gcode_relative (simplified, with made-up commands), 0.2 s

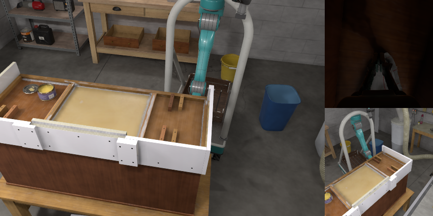R 959 16 523, 41 -5 -91, 35 -92 21, 1. Camera 2028 219 2016, -72 -22 -66, -31 95 2

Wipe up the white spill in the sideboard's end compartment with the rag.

G91 G1 X-4.1 Y-0.8 Z-8.7 A0.0 B0.0 C0.0 S0.0
